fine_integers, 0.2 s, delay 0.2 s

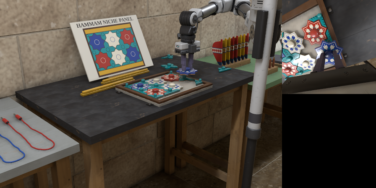R 492 204 81, 0 0 -100, 1 -100 0, 27. Base. Camera -694 1164 504, 81 -48 -34, -52 -85 -2
49155,20398,8127,31380,123,45,2689,0,0,0

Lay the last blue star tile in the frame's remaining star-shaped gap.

46235,22306,7044,31398,43,28,2409,-4,16,0
